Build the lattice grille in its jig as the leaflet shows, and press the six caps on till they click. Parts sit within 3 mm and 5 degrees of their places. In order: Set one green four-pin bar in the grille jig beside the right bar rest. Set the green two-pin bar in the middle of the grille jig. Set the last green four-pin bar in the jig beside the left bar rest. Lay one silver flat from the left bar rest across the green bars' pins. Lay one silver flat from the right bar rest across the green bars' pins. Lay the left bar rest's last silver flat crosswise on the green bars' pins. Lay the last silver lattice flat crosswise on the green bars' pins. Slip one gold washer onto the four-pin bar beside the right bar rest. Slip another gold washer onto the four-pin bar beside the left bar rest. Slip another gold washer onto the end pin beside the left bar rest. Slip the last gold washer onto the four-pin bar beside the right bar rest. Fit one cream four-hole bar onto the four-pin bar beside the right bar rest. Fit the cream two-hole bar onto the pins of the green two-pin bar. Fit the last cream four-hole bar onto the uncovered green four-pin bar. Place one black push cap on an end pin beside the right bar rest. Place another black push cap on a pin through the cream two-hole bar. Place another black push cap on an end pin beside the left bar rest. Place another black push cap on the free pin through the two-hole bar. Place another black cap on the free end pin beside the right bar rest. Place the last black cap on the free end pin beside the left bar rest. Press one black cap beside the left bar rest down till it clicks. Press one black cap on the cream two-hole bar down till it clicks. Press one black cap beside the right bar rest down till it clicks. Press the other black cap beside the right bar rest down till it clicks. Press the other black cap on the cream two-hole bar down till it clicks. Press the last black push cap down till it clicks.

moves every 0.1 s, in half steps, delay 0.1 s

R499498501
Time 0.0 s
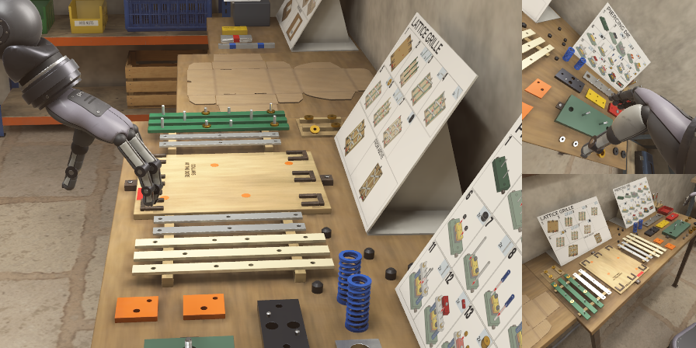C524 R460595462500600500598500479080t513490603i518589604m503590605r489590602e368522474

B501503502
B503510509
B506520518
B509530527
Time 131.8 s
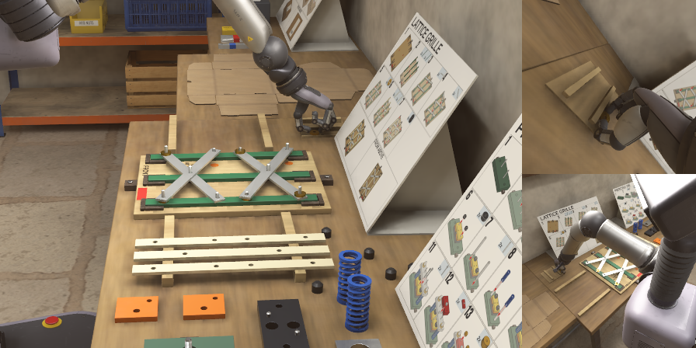C524 R530655660500600500600500508007t515524591i515552592m506537553r492535548e459555648

R497488500
R497472497r500501499
R495444491500496500500
R487424479500490500500
R473418452500480500500
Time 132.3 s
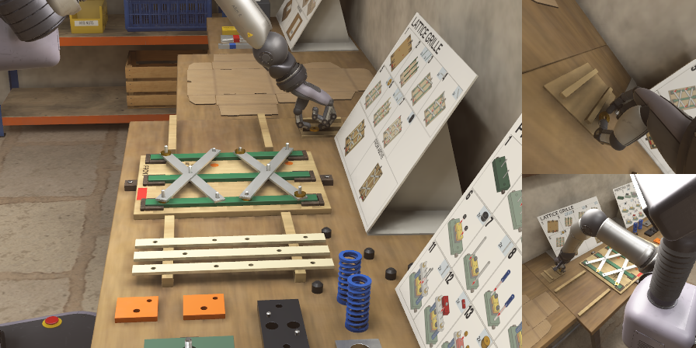C524 R530652660500600500600500509008t515524591i515552592m506538553r492536547e458552648

R459426424500468500500
R446446403500460500500
R441466395500454500500
R437484393500452500500
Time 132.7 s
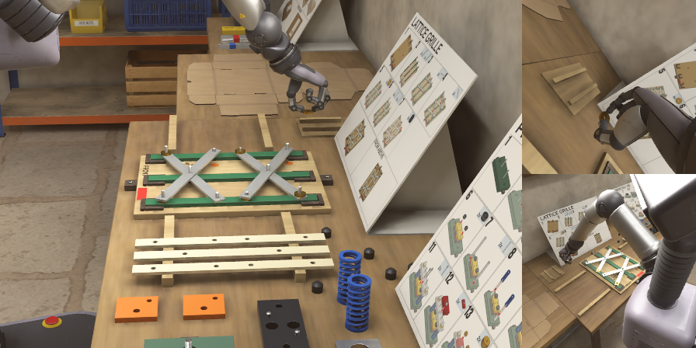C524 R525639649500600500597500523008t515524591i515552592m506538553r492536547e455540629

R438492395501452501500
R437498393501452501500
R438498392500452500500
R437500390500452500500e435528373
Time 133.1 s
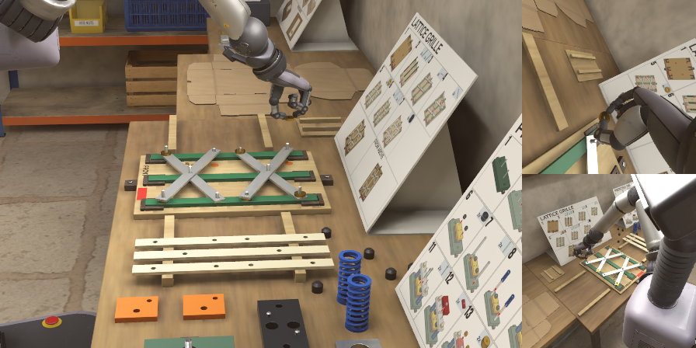C524 R515637631500600500587500549008t515524591i515551592m506538553r492536547e449539598

R438500392499452501500e432530391
R438500392499452501500e431530408
R438502392499452501500e435528424
R438502389500452503500e450514453
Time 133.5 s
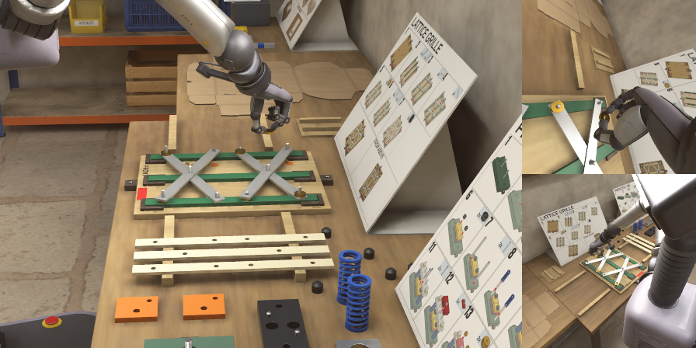C524 R505637612501600500571499571007t515524591i515551592m506538553r492536547e437544578

R440500388500452503500t499507497i501492496e470498481
R441496389499452501500e485488498
R441496389500454500500e494490503
R442498391500454500500e505496506
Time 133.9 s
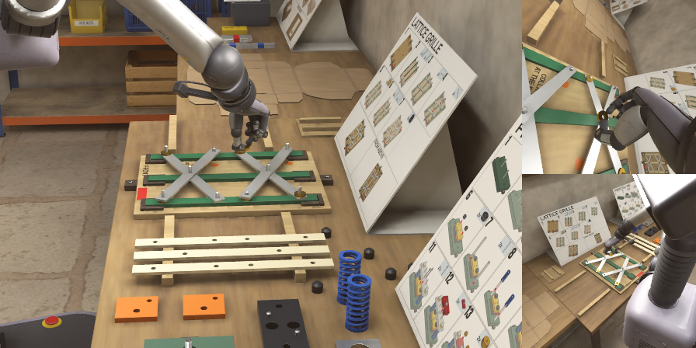C524 R494638594500600500548500588007t514525591i515551592m506538553r492536547e430545572

R446504395500458500500e518502511
R457522413499464501500e532514512
R468540437499474501500e538524509
R482546465e537530505
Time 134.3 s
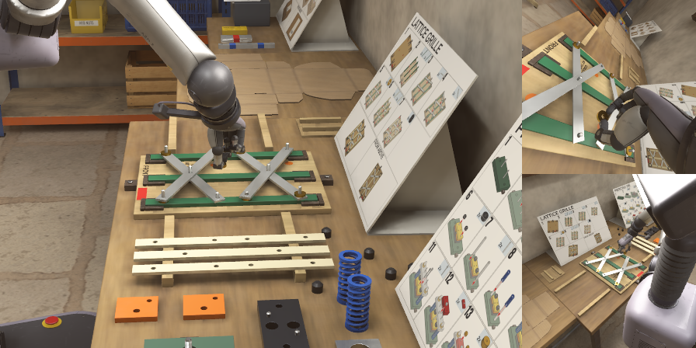C524 R485639577500600501525499597007t514525591i515550592m506538553r492536547e432545573

R491538484e527524503
R496522496e515514502
hold
hold
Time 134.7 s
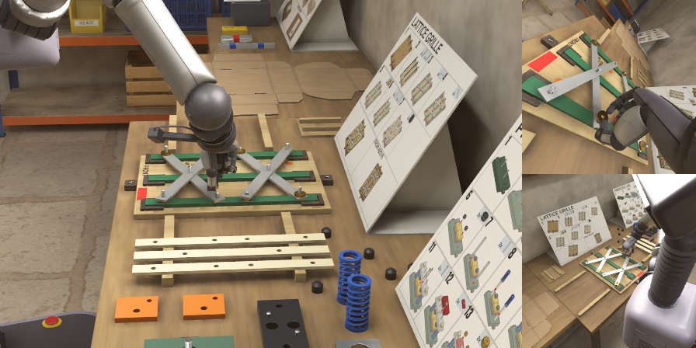C524 R483646572500600501519499598007t514525591i515550592m506538553r492536547e437549574

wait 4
R500500503
hold
hold
R501498501
hold
hold
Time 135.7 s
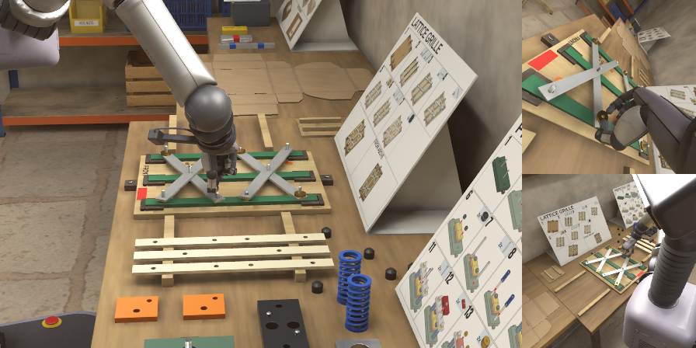C524 R483647572500600500519500598007t514525591i515550592m506538553r492536547e437550574

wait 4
R504504502499498499500
R510510502
R508518500
R504520502t501505498i501495498
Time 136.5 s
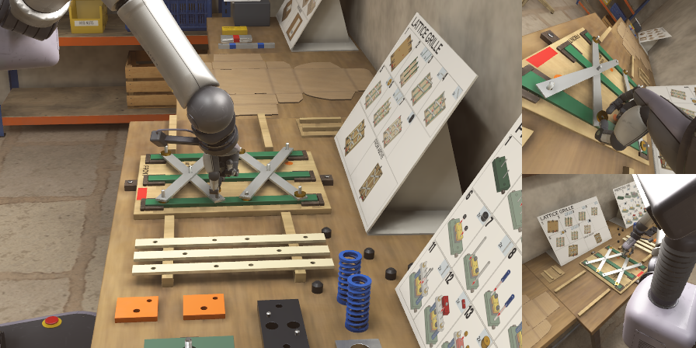C524 R484647572500600500518500598007t514525591i515550592m506538553r492536547e438550574

Rt500502499i500498499
R499508501t500499500i500501500
Rt500497500i500502500
Rt500496500i500504500
